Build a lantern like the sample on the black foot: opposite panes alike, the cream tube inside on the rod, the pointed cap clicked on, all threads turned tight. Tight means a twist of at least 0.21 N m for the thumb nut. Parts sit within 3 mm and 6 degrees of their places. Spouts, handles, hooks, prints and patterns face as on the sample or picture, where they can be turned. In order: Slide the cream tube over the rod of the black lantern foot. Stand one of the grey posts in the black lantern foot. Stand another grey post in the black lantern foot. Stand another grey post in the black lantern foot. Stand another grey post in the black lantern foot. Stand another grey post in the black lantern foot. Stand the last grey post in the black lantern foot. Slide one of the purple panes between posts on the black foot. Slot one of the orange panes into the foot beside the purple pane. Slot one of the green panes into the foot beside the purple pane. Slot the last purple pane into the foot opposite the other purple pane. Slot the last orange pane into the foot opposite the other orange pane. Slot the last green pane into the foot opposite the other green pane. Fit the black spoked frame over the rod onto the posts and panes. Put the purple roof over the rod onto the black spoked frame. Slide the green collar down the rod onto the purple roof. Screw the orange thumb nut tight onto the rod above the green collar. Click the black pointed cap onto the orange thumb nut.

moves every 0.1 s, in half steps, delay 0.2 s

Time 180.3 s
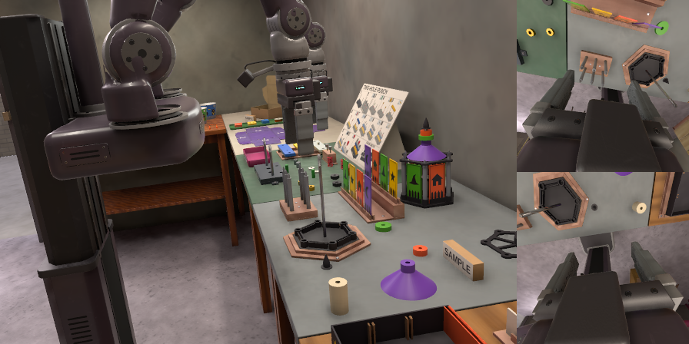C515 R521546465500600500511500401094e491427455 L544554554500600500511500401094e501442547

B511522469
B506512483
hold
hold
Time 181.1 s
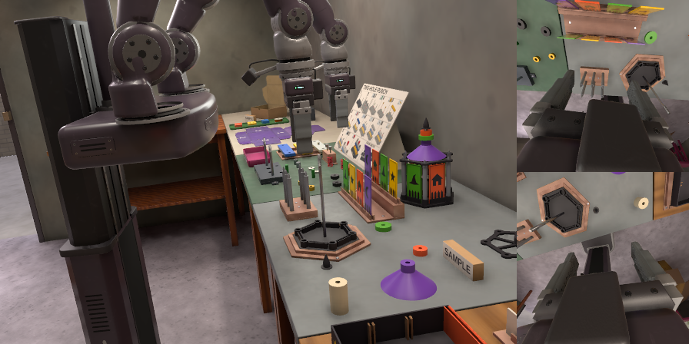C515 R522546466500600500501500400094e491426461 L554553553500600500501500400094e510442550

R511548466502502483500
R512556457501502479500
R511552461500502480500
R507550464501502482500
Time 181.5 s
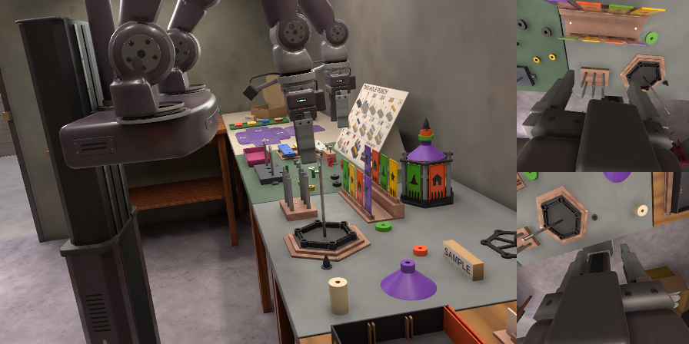C515 R524554462510600501500501400060e497431458 L554553553500600500501500400094e510442551

R507542467499502483500
R505536471498502484500
R503532475496502485500
R502530476497502487500
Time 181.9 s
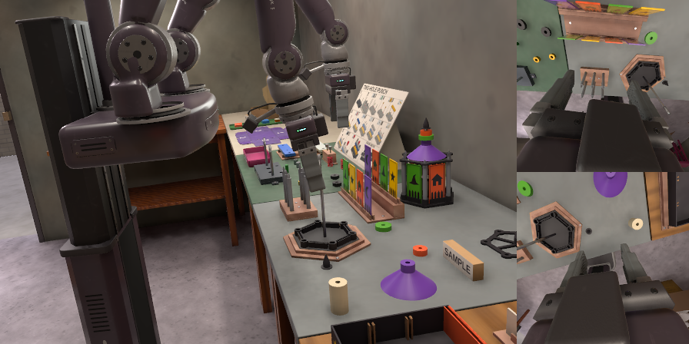C515 R526564455521598501498502400060e504439454 L554553553500600500501500400094e510442551

R501532479500502487500
R502538473498506484500
R503546462496512475500
R501552456495516471500
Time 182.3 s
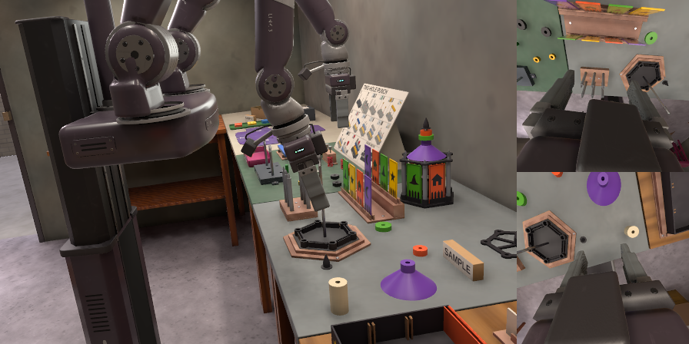C515 R527572450531595500496501400060e509448451 L554553553500600500501500400094e510442551

R498554456497518470500
R496554455495518468500
R491552456494518469500
R490550457492518471500
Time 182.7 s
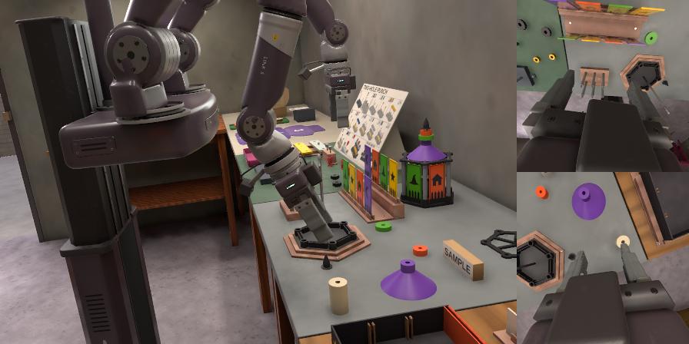C515 R528584441550586493484501401060e515467442 L554553553500600500501500400094e510442551

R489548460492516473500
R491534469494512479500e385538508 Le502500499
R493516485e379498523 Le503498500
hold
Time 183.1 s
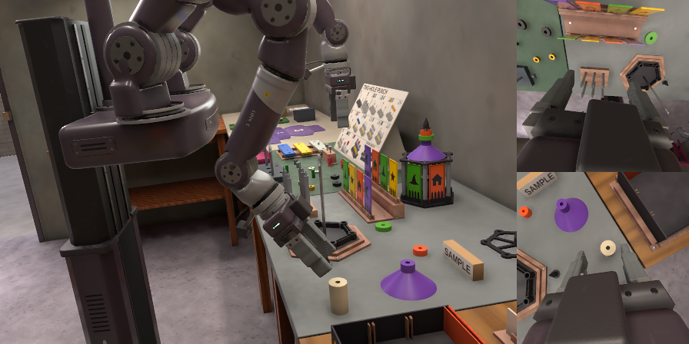C515 R527594433563575483473500404060e510485437 L555554553500600500501500400094e510442551

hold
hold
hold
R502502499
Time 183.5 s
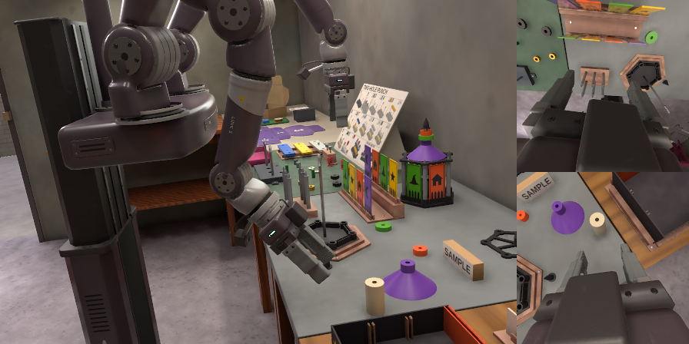C515 R526594432565574482472500404060e500484439 L554553553500600500501500400094e511442551

R519512495e520514497 Le500498500
R543526490e541528494 Le500498500
R560536486500498500500e545534493 Le500498500
R569542484
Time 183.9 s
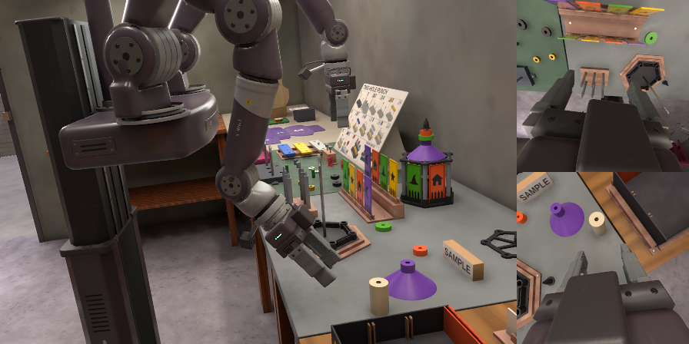C515 R531597431565574482472500404060e505487438 L554553553501600500501500400094e511442551

R566538484
R553530490
R528516494
R509504498
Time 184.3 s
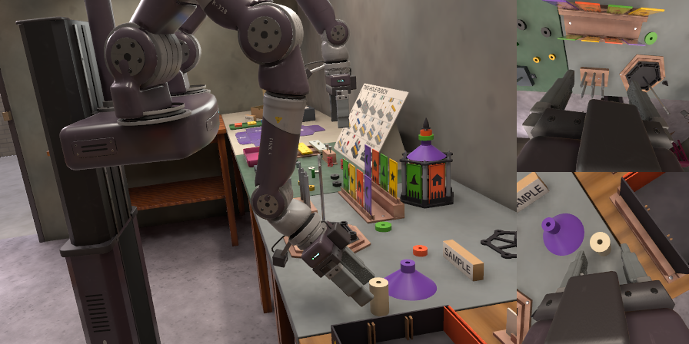C515 R545606428565574482473500404060e510494438 L555553553500600500501500400094e511442551

hold
hold
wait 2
R497498500
R496496501
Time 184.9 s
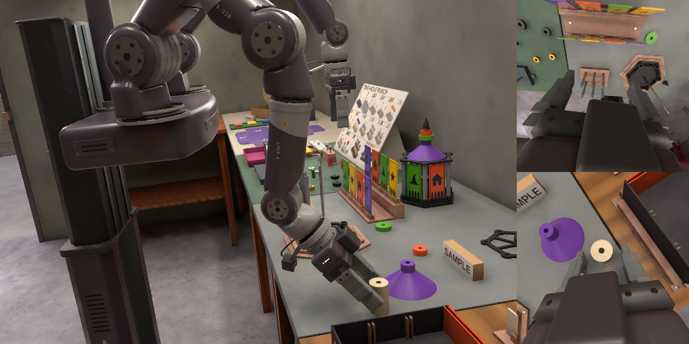C515 R547607427565574482473500404060e511495438 L554553553500600500501500400094e511442551

hold
R497498500
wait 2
R498498501498500501465
hold
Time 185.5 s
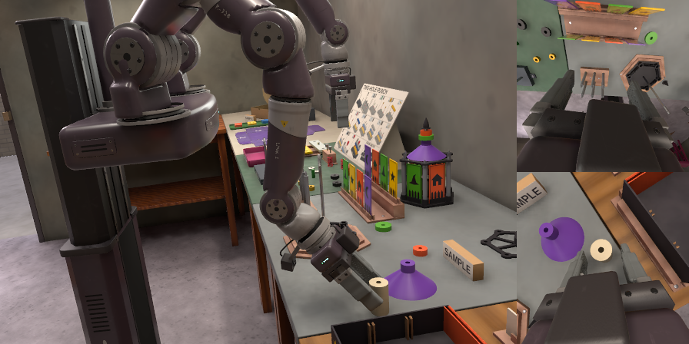C515 R546606427565574482473500404060e511495437 L554553553500600500501500400094e511442551

hold
hold
hold
hold
R497470510500496500500 L485488517500494500500
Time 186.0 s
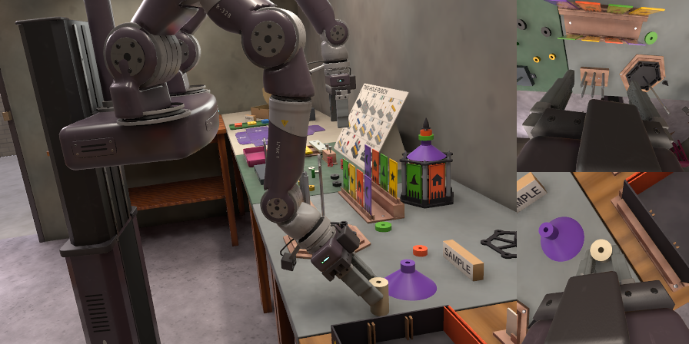C515 R546606428564574482473499404031e511495438 L554553553500600500501500400094e511442551

R495442526500490500500 L471476535500486500500
R492430555499482498500 L458464550500478500500
R490430581499476498500 L453460557500474500500
R488430595500470500500 L459464552500476500500
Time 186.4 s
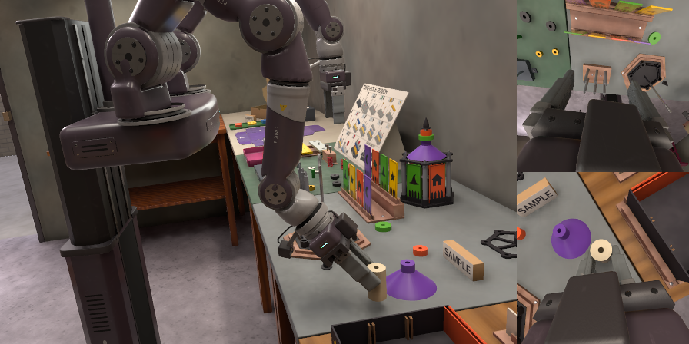C515 R545597433565574486480499402031e510485441 L550549559500600500510500401094e506437554

R489428597502468499500 L466472541500482500500
R488428595503468500500 L482482522501490502500
R488430595503468500500 L492492506
R488430595503468500500
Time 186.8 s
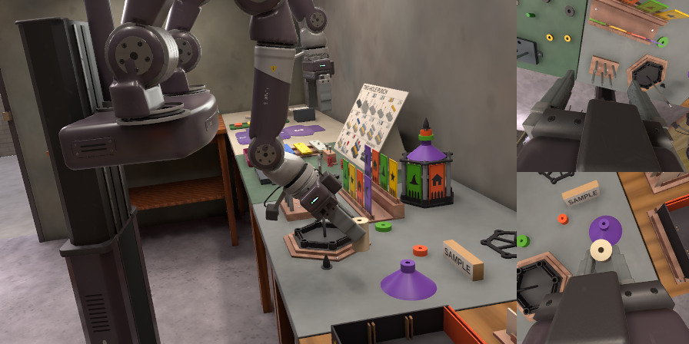C515 R543582454567574500501499400031e506470454 L543543568501600500523499403094e499433558

R486428597503468500500 L499500498500500500500
R485430595503468500500
R485430595503468500500 L497498500
R485428598502468499500
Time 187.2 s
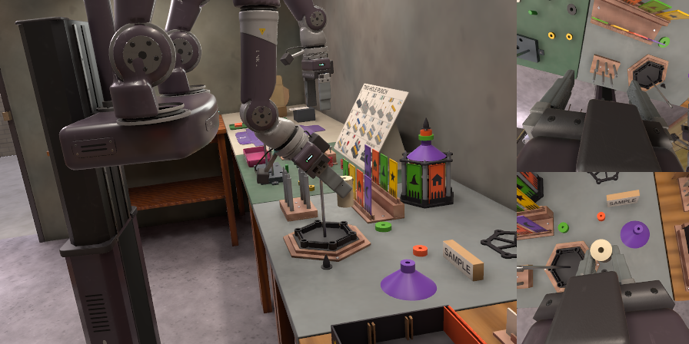C515 R540567474565575516523500403031e498455464 L543543568500600500524500403094e499433558

R485428595500468500500
R484430593500468500500e456442519 Le500498500
R485438588500470500500e468450517 Le500500500
R489470567500478500500e489478519
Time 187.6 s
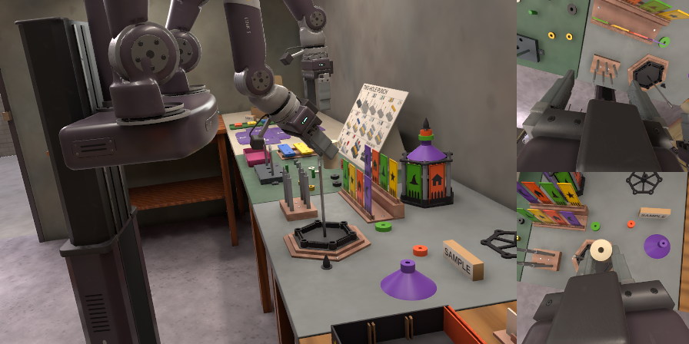C515 R537552494560575529545499411031e487442469 L543543568500600500524500403094e499433558

R492504542503486500500
R496512521
R496504505500498500500
hold
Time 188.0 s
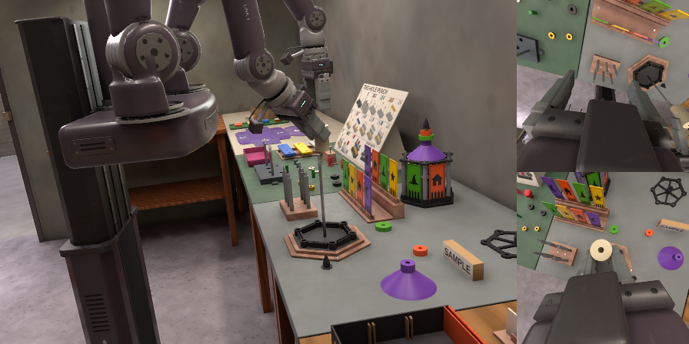C515 R535550504556575536554500416031e487441473 L543543568500600500524500403094e499433558

hold
hold
hold
hold
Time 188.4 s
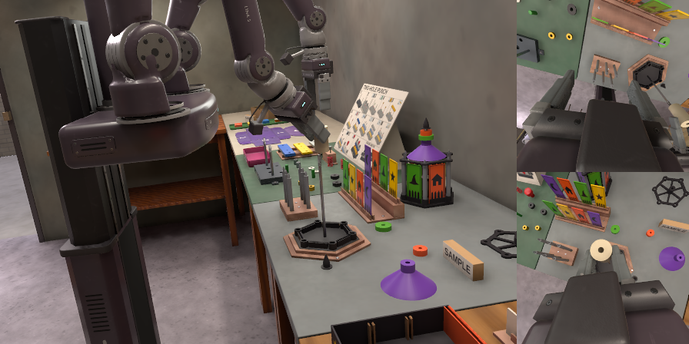C515 R535550504556575536554500416031e486441473 L543543568500600500524500403094e499433558

R500498497 L496496498
L496496498
hold
hold
hold
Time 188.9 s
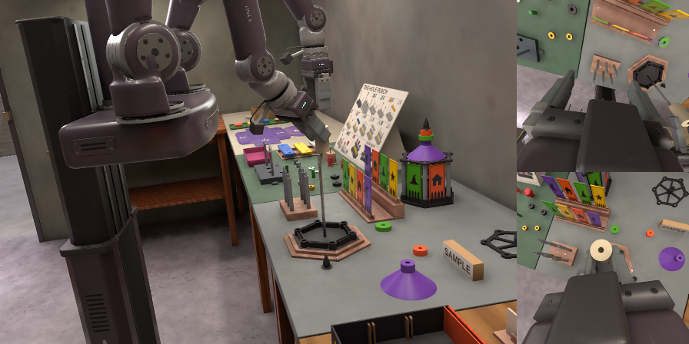C515 R535550504556575536554500416031e487441473 L543543568500600500524500403094e499432558

R497500500
R496504498
R496508498
R497508500
R497508500
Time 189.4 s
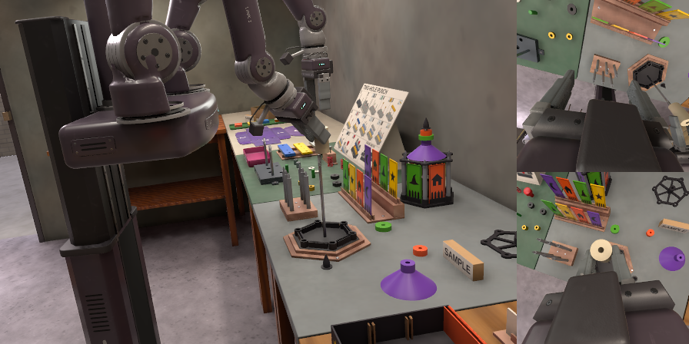C515 R535551504556575536554500416031e487442473 L543543568500600500524500403094e499432558

R496510498
R496514498
R499498498
R496498498500500503500
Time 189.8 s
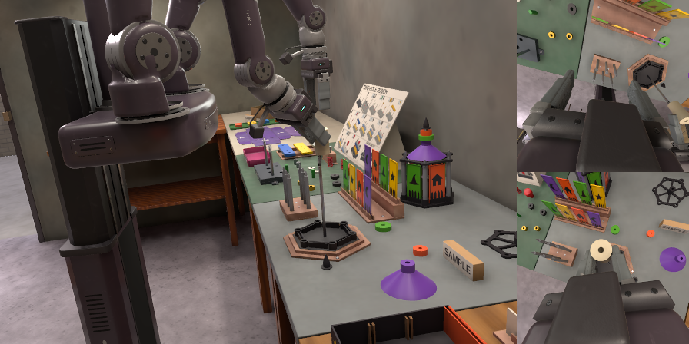C515 R535552504557574536554499416031e488443474 L542543568500600500524500403094e499432558

hold
hold
hold
hold
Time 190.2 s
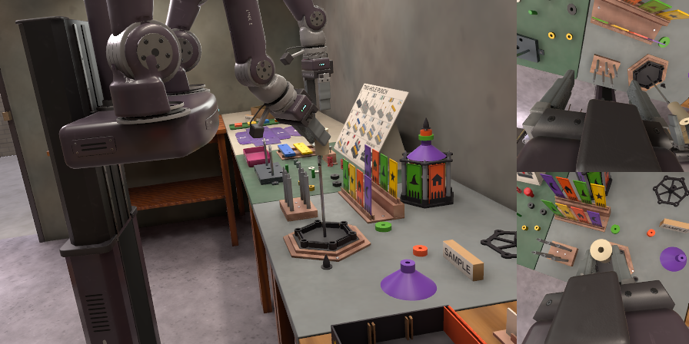C515 R535552504556574536554500416031e487442474 L543543568500600500524500403094e499432558

hold
R499494498
R496490495
R492492493
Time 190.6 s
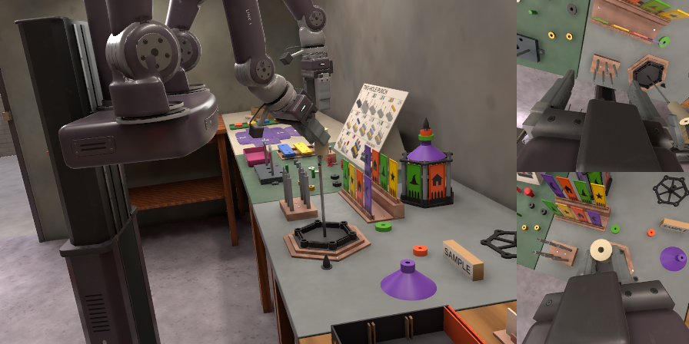C515 R535551504556574536554500416031e487442473 L543543568500600500524500403094e499432558

R488498494498500501500
R487500493
R489500493
R494502495
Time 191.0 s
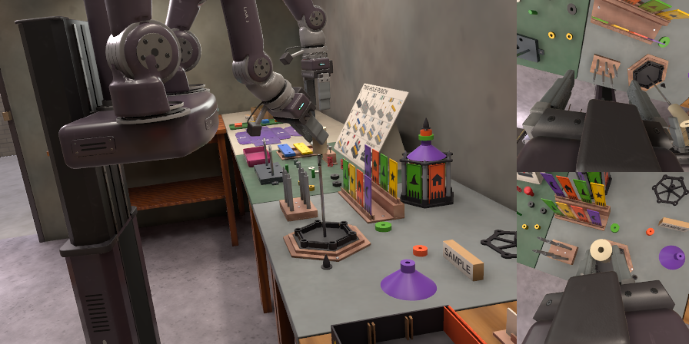C515 R533551503556575536554500416031e486441473 L542543568500600500524500403094e499432558

R496506498
R497510500
R497510500
hold
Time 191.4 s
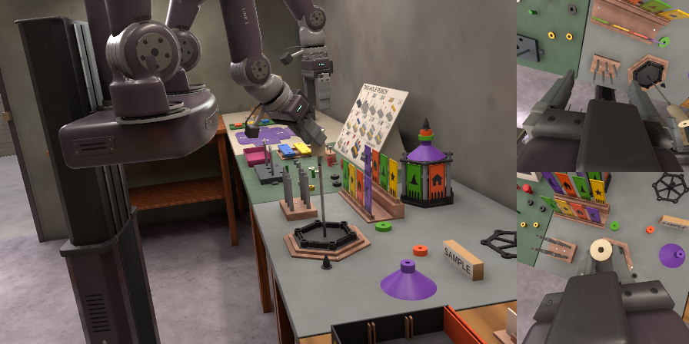C515 R533552503556575536554500416031e487442473 L543543568500600500524500403094e499432558

R498500497
hold
hold
hold
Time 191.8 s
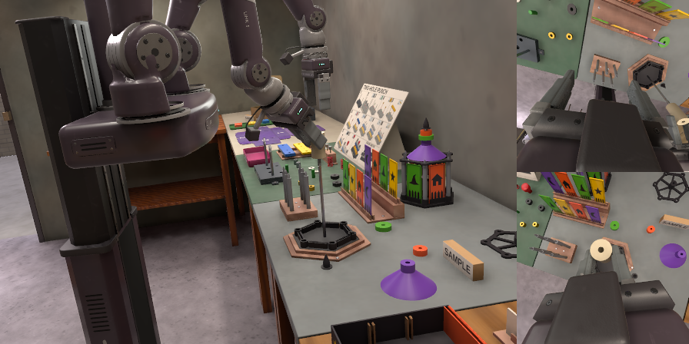C515 R533553502556575536555500416031e487443473 L543543568500600500524500403094e499432558

R497530500
R497564500
R499584498502500499500
R499592498
R496598498
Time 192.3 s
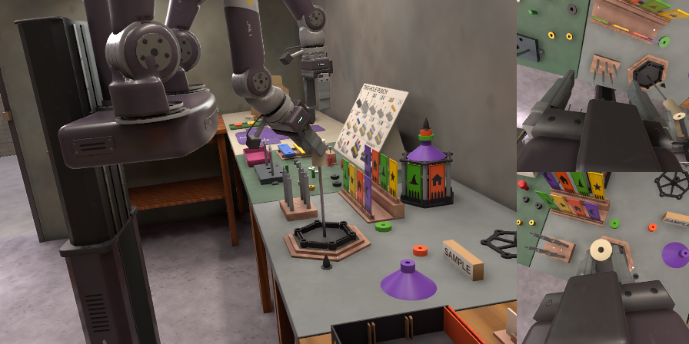C515 R533562503555575536554500416031e494453478 L542543568500600500524500403094e499432558

R494598499
R493596498
R495596496
R496588498
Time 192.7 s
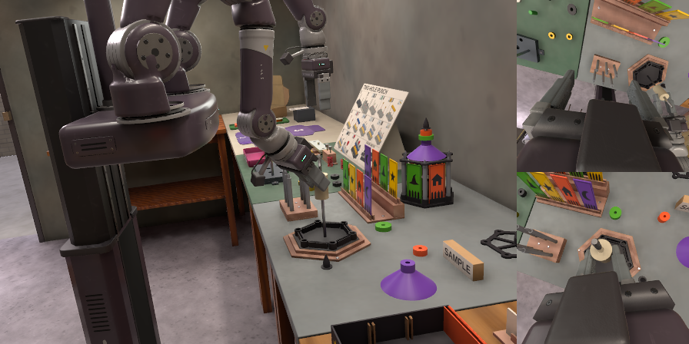C515 R533583503556575536554500416031e502474483 L543543568500600500524500403094e499432558

R496576498
R496552498
R498526497
hold
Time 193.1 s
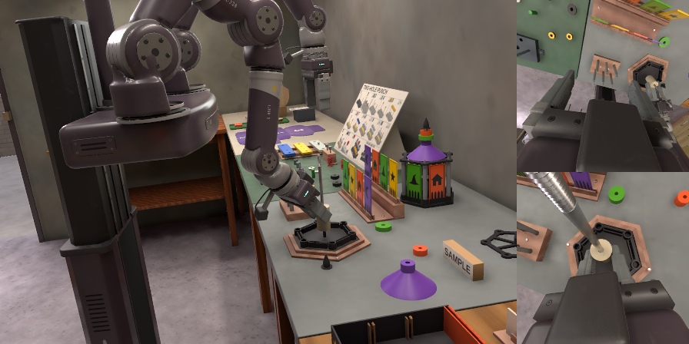C515 R533601503556575536554500416031e504490485 L543543568500600500524500403094e499432558

hold
hold
R499500498500500500521
hold
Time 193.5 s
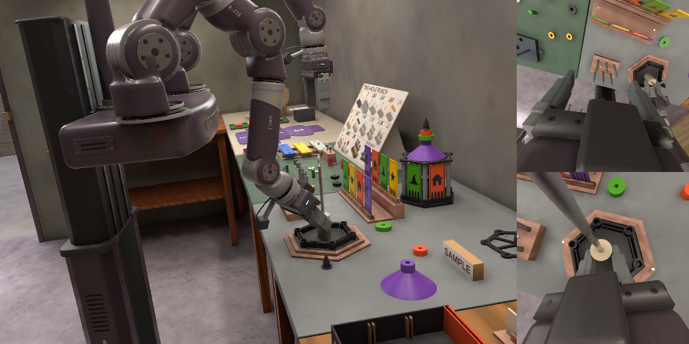C515 R533603503556575536554500416031e505491485 L542543568500600500524500403094e499432558

hold
hold
R495496496500500503500 L496502495500502500460
R477486487495500509500 L489518486500518500460
R462474477488500517500 L480540475500534500460
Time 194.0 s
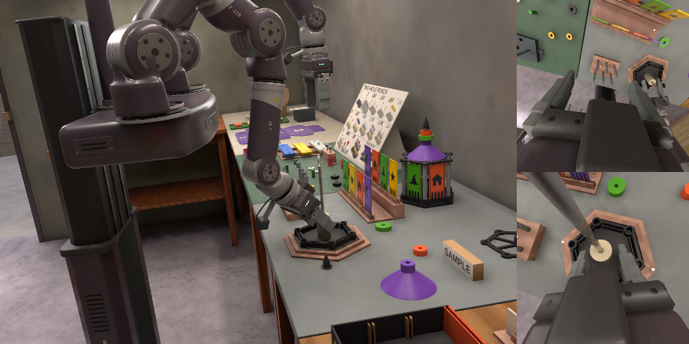C515 R533603503555575536555500416052e505491485 L543543568500600500523500403094e499432558

R451466467484500525500 L473560465500550500473
R451460460482500526500 L471570459500558497500
R467450447484506525500 L467574455499562498500
R484440437486512521500 L466574456500562500500
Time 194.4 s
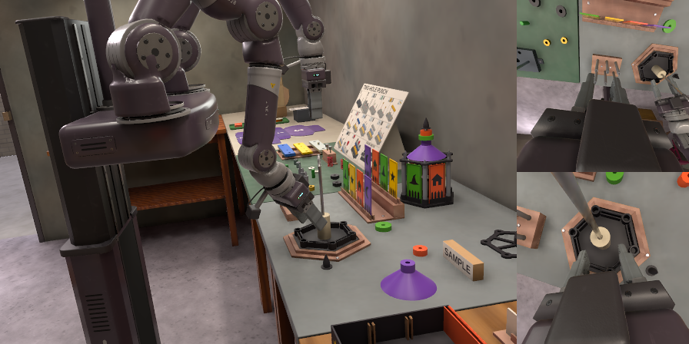C515 R525598497544585529554500416052e504478483 L539553563500600500495500400028e504437556

R496432430488516517500 L467574457502562499500
R501428426488518517500 L468574456499562498500
R504426424488520517500 L472564461499554498500
R504426424488520517500 L477550470500542500500
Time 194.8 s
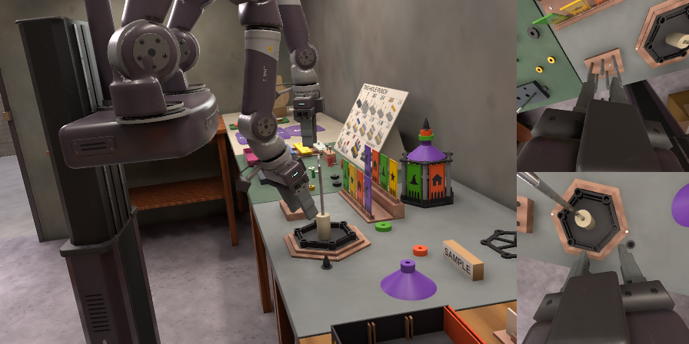C515 R522584484533593517547499412052e503460473 L532570553500600500451500413028e512448551

R502426425489518519500 L485526484500524500500
R501426426492518519500 L494508495
R502436435492516516500
R504446446495514514500
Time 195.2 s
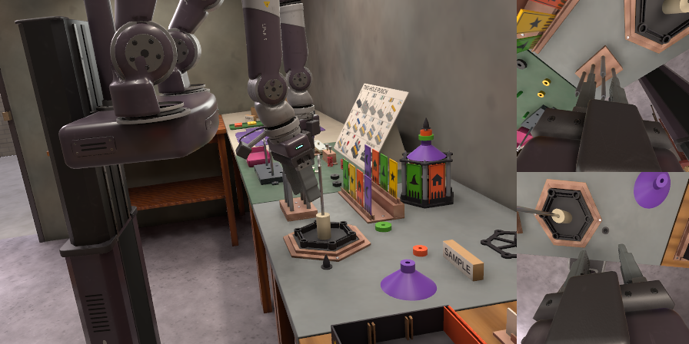C515 R523569468522597506535498406052e497443460 L529579548500600500430500429028e516454548

R503450452497512512500
R503456455499510511500
R502466460497508510500
R500472467498506507500
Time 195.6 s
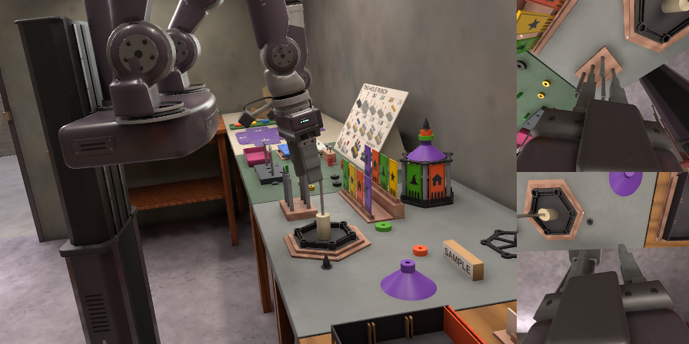C515 R523557457513599501526498403052e491435454 L529579548500600500430500428028e516454548

R499474473498506507500
R498472474498506507500
R499468470499508508500
R499458460501510512500
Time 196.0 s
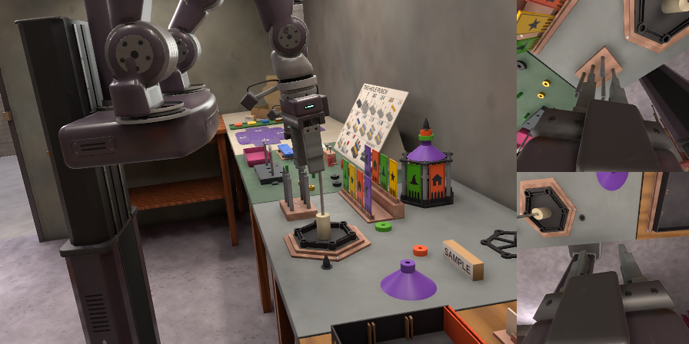C515 R524551450508600500521498402052e488431451 L529579548500600500430500428028e516454548

R499456460501510512500
R499474476
R499492493
hold
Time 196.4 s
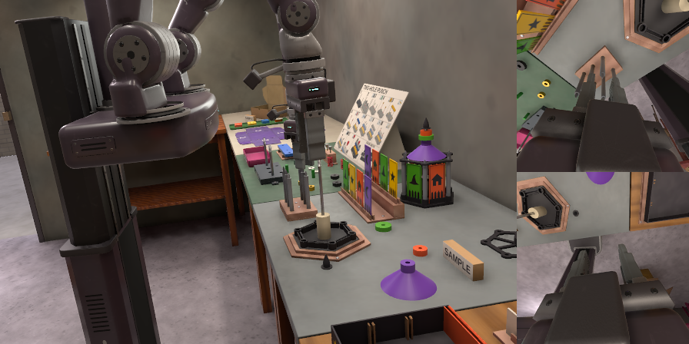C515 R524543442501600500515500401052e485428448 L529579548500600500430500428028e516454548

hold
hold
hold
R497500502
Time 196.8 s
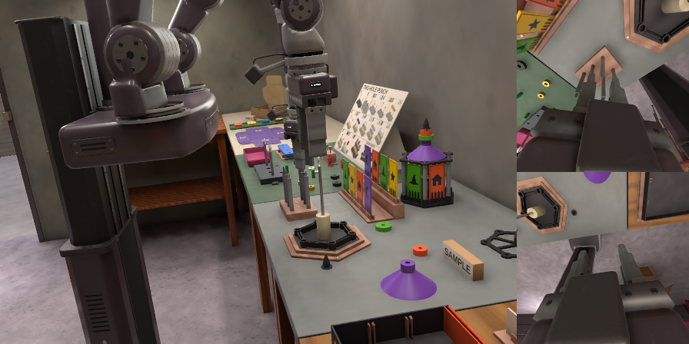C515 R524543442500600500515500401052e485428448 L529579548500600500430500428028e516454548

hold
hold
hold
L500524500
Re502500499 L500548500e510548500
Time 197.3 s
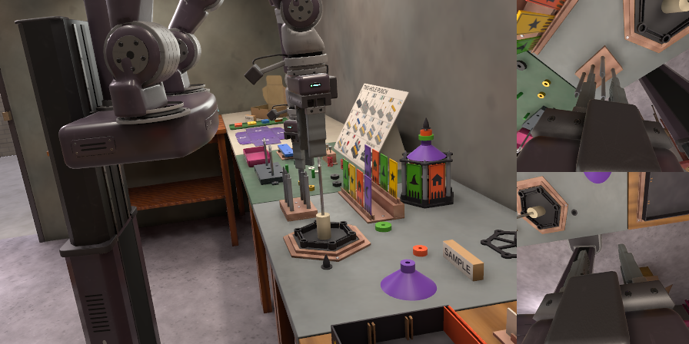C515 R524543442500600500515500401052e486428448 L529579548500600500430500428028e516454548

L500560500
L497554500500500497500
L497532500
hold
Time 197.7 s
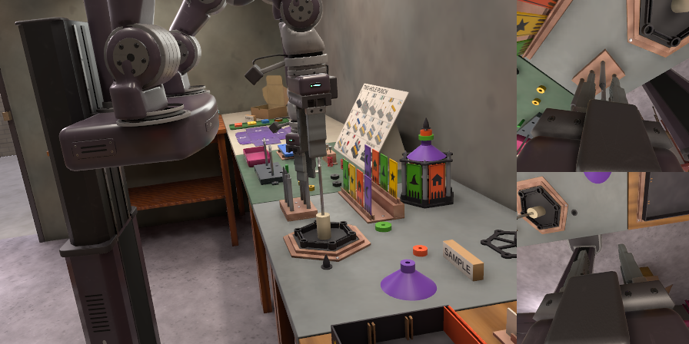C515 R524543442500600500515500401052e486428448 L529591548500600500430500428028e519464548

hold
hold
L498498501500500500472
hold
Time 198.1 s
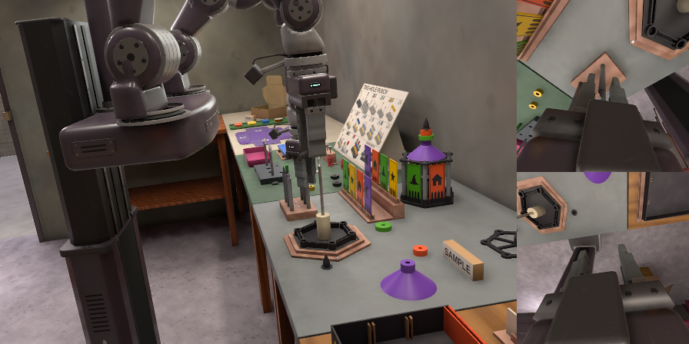C515 R524543442500600500515500401052e486428448 L529592548501600500430501428028e520466548

hold
hold
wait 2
L499470498
L503444490
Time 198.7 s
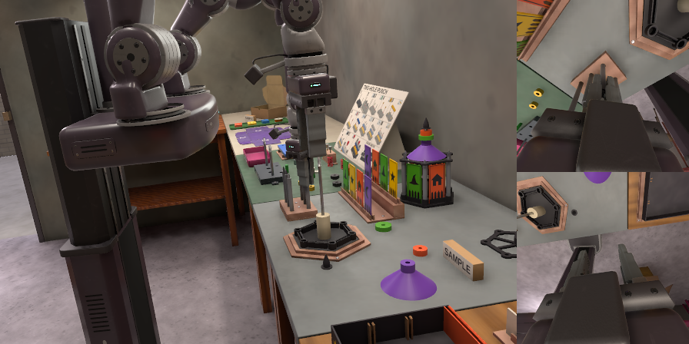C515 R524543442500600500515500401052e486428448 L529592548501600500430501428010e520466548

L518448458500502500500
L535466425
L543476408
L546478403498502501500
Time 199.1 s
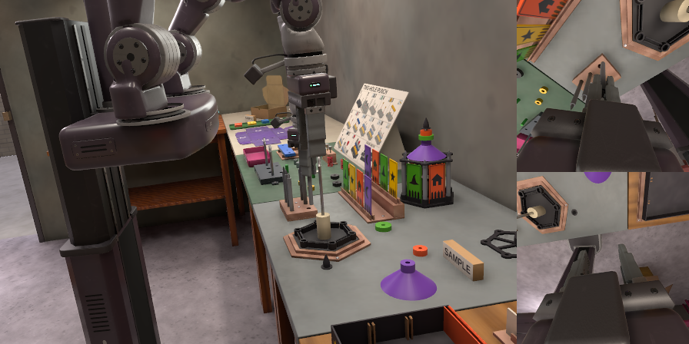C515 R524543443500600500515500401052e486428448 L533583540501600500430501429010e516458541

L546478403
L545478404
L543478406499502498500
L538482405
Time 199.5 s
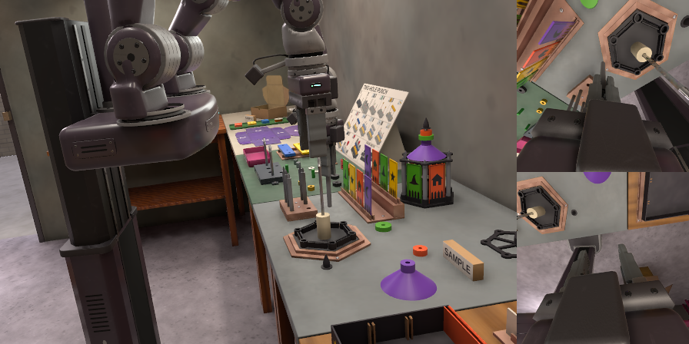C515 R524543442500600500515500401052e486428448 L543578519500600500429500429010e516457528

L512494405
L482508405497502500500
L454520412
L438528424498502501500
